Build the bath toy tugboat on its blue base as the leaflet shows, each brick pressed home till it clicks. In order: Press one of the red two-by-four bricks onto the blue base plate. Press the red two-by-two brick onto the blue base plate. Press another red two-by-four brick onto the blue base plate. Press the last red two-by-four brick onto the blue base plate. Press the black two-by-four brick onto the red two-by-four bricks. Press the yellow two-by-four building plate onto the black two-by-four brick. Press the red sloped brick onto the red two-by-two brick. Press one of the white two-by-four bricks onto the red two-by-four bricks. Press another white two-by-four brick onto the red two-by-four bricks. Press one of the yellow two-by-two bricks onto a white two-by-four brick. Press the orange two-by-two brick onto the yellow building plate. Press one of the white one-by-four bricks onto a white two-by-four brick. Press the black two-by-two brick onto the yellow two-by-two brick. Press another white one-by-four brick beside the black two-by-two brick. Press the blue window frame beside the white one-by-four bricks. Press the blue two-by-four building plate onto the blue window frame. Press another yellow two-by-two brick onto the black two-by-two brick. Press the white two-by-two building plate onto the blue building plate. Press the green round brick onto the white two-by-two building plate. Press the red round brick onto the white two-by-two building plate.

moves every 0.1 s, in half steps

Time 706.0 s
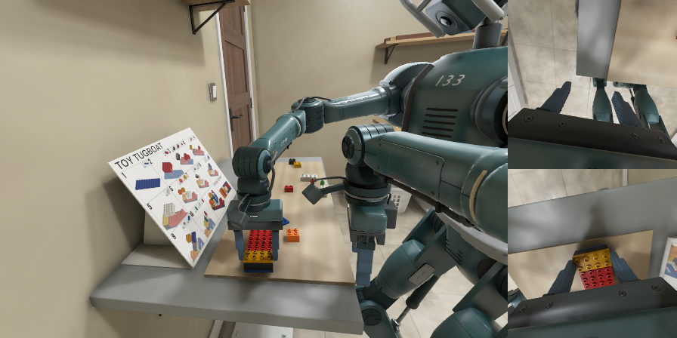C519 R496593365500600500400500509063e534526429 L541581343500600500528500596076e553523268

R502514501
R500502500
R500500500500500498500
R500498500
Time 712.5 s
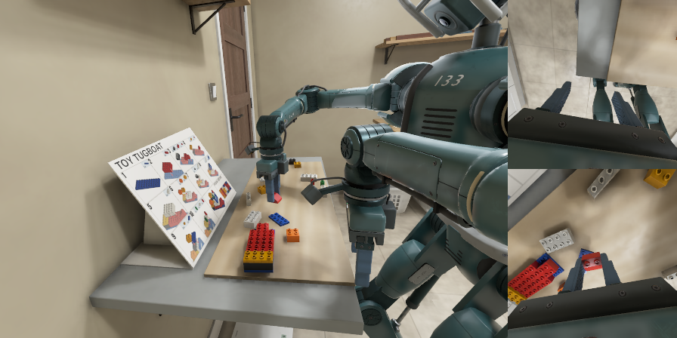C519 R508586422500600500554500584030e546520488 L541581343500600500528500596076e553523268

R477502442498578500500
R477504442498578500500
R477504442500578500500
R477504442500578500500e474500445
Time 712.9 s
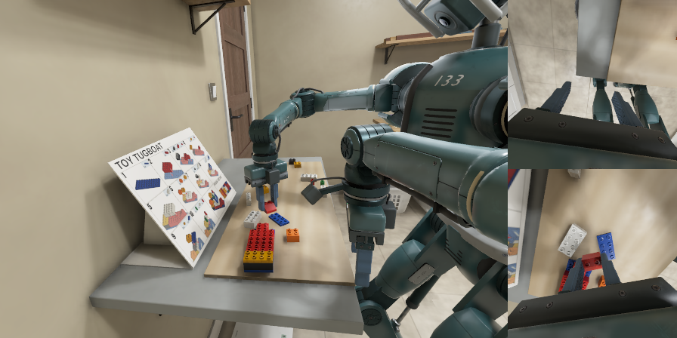C519 R503587409501600500591499541030e540521476 L541581343500600500528500596076e553523268

R478504446500574502500
R482504453500562502500
R487506462498550500500
R490504476498534500500
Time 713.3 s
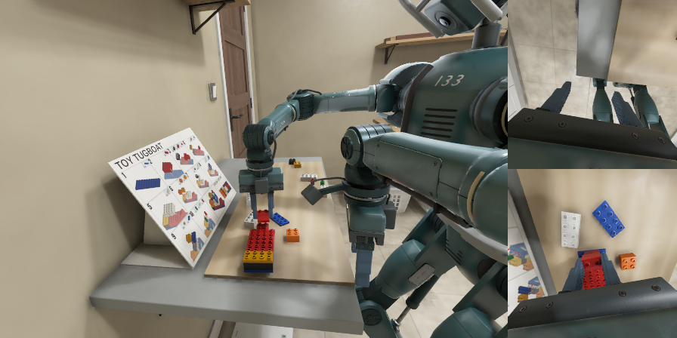C519 R499588400500600500600500499030e536522466 L541581343500600500528500596076e553523268

R494502485500520500500
R496500493500510500500
hold
hold
hold
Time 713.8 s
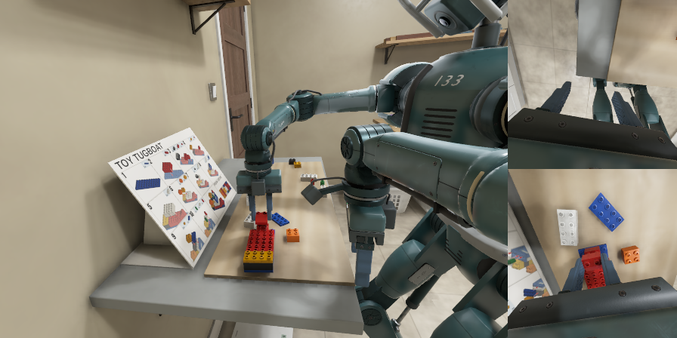C519 R498588398500600500600500492030e535522463 L541581343500600500528500596076e553523268

hold
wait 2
R501504498502502500500
R501506496504502499500
R501506496
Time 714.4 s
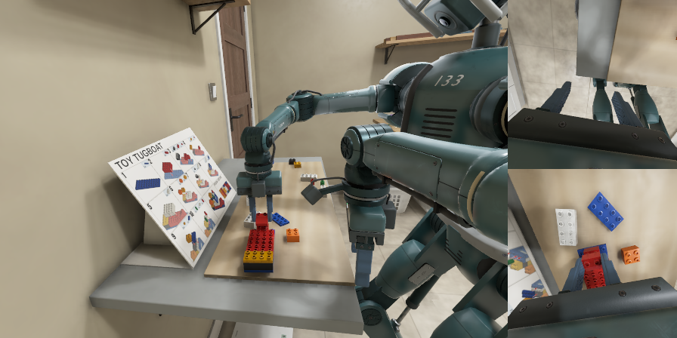C519 R499589398501600502600500491030e535522462 L541581343500600500528500596076e553523268

hold
R500506500
R500512500
R500512500
